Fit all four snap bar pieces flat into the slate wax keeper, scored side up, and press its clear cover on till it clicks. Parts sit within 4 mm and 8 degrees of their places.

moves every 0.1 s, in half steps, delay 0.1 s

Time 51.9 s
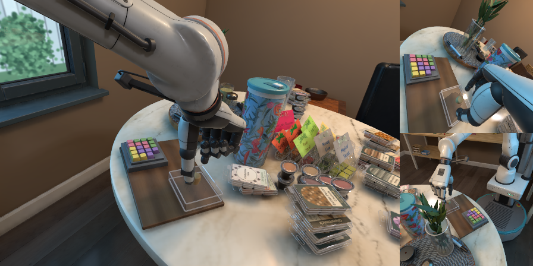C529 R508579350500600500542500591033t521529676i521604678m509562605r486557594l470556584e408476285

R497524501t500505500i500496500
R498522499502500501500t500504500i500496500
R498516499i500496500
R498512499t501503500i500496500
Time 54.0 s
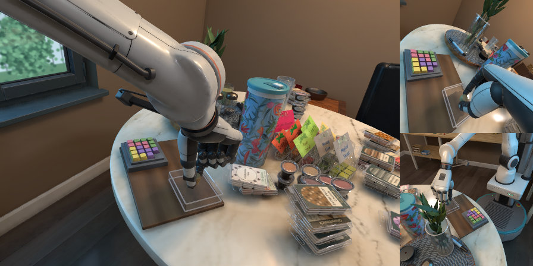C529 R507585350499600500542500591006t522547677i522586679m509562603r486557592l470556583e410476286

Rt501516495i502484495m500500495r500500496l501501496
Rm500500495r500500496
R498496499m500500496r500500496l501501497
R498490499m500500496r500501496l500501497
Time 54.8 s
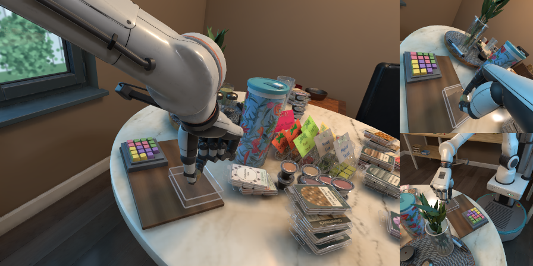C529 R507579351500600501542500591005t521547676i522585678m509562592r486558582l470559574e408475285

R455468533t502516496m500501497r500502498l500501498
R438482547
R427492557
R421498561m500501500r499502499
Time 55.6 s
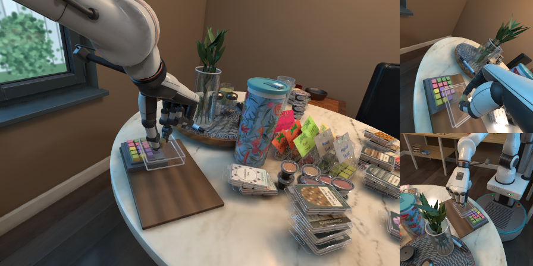C529 R481574372500600499542501591006t522547677i522585678m510564589r485561579l469560572e393473282

R454496534
R465498524
R475498517
R487498510
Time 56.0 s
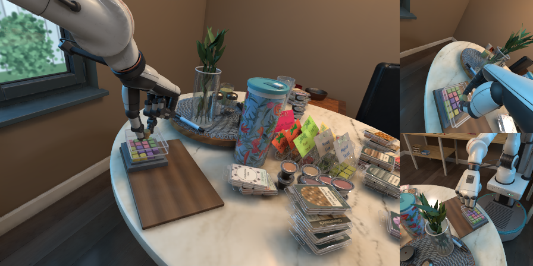C529 R472574379500600499542501591006t522547677i522585678m510564589r485561579l469560572e391473282

hold
R500498500502500501500
hold
R499498497502500501500
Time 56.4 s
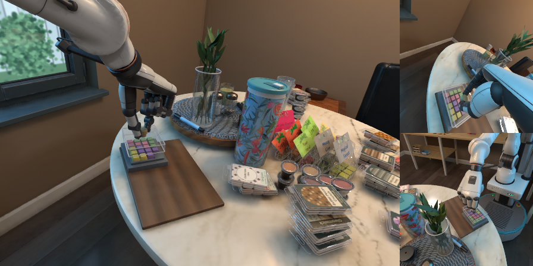C529 R471574380500600500542500591006t522547677i522585678m510564589r485561579l469560572e391473282

hold
hold
R503506499500496500500
R503516499
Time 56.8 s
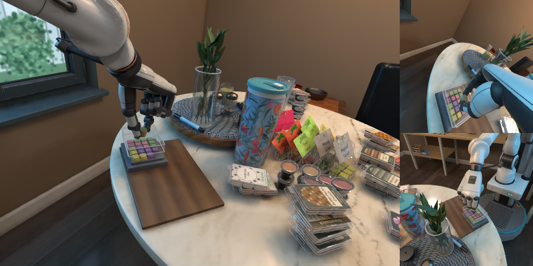C529 R471574380499600501541500591006t522547677i522585678m510564589r485561579l469560572e391473282

R503520499500496500500
R501520498
R501516498
R498512499
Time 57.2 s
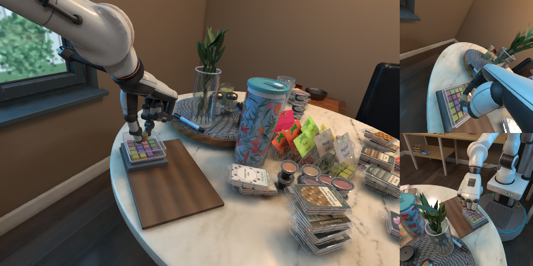C529 R471579380499600500539500592006t522547677i522585678m510564589r485561579l469560572e393473284

R498510499
R499510497
R501510498
R501512498
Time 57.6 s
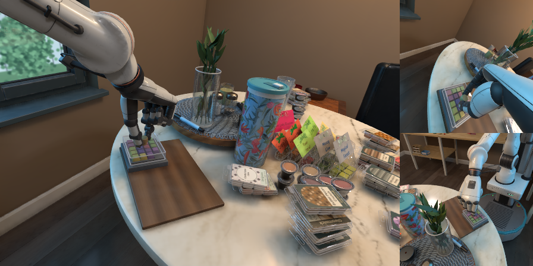C529 R471580380499600501539500592006t522547677i522585678m510564589r485561579l469560572e394473284

R499514497
R499514497
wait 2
R499508497
R499502497
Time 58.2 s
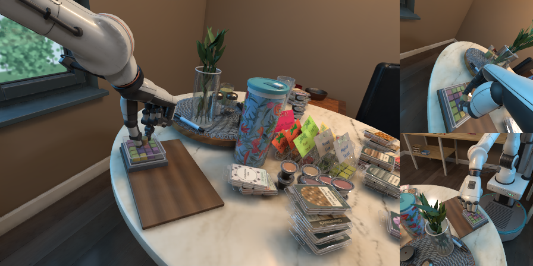C529 R471581380499600501539499592006t522547677i522585678m510564589r485561579l469560572e394473284

R501498498
R501496498
hold
hold
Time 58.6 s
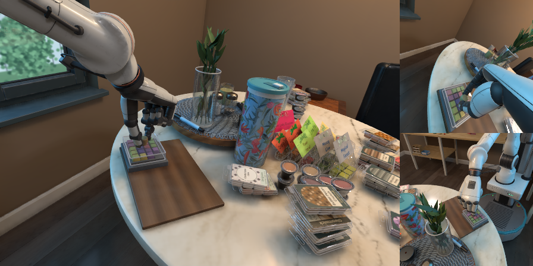C529 R471580380499600501539500592008t522546677i522587679m510564589r485561579l469560572e394473284

Rt500508498i501492498
Rt500501500i500499500
Rt500499500i500501500
Rt500499500i500501500
Rt500498500i500502500
Rt500497500i499502500
Rt500493499i499508499m500498504r500498505l501498504
R498500499t500495499i500506499m500497506l500498504
Rm499499511r500497509l501497508
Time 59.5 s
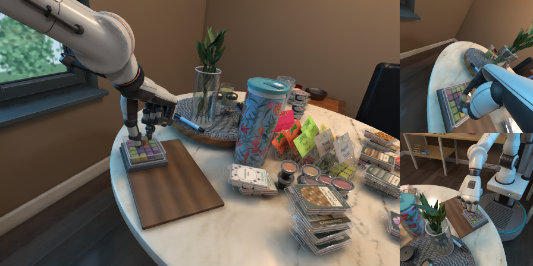C529 R471580380499600501539500592017t522539676i521594678m510562593r486559583l469558575e394473284

Rm499500508r500499506l500499505
R499494497m500499506r500500505l500501504
R499484497i499499500m500499504r500500503l500500502
R501470498m500500503r500500503l501500502
